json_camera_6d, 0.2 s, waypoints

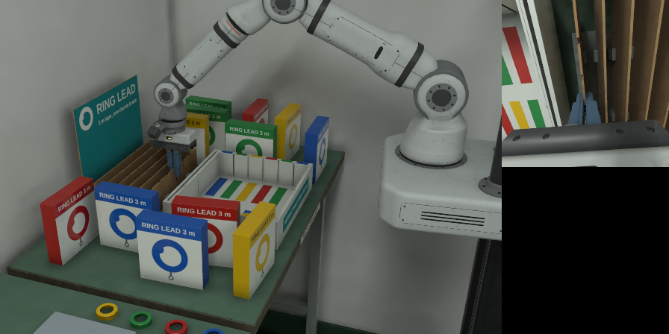R -200 13 1616, 0 90 43, -94 -15 30, 3. Base. Camera 772, 1 -90 -43
{"arm": {"position": [-0.200, 0.013, 1.616], "rotation": [-0.337, 0.403, -0.851, -0.941, -0.145, 0.304], "gripper": 0.003}, "base": [0.000, 0.000, 0.000]}

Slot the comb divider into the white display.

{"arm": {"position": [-0.199, 0.013, 1.616], "rotation": [-0.337, 0.403, -0.851, -0.941, -0.146, 0.304], "gripper": 0.000}, "base": [0.000, 0.000, 0.000]}
